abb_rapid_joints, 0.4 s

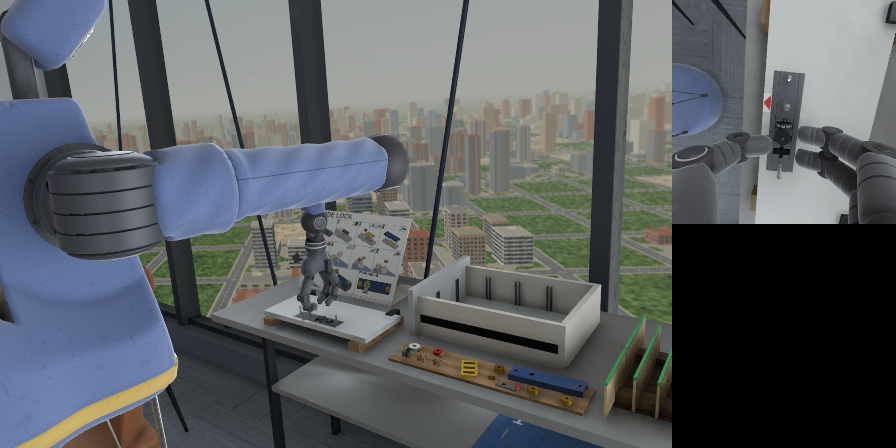R joints 89 0 -104 78 -74 2 157, 769 205 83, 0 4 -100, 98 19 0, 27, tips 0 -25 158, 15 24 160, -15 24 160. Torso joints 744. Base. Camera -163 -959 684, 64 73 -23, 74 -67 -8
MoveAbsJ [88.8,0.2,-104.3,77.5,-73.7,2.2,156.9], vmax, fine, tool0;
g_MoveTo 27.2;
Set_thumb [0.0,-25.4,158.4];
Set_index [15.2,24.0,160.0];
Set_middle [-15.2,24.4,159.8];
Set_torso [743.8];
Set_base [0.0,0.0,0.0];

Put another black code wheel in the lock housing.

MoveAbsJ [88.4,0.3,-104.0,77.4,-73.8,1.8,158.6], vmax, fine, tool0;
g_MoveTo 27.0;
Set_thumb [0.0,-25.2,158.4];
Set_index [15.2,23.6,160.0];
Set_middle [-15.2,24.2,159.8];
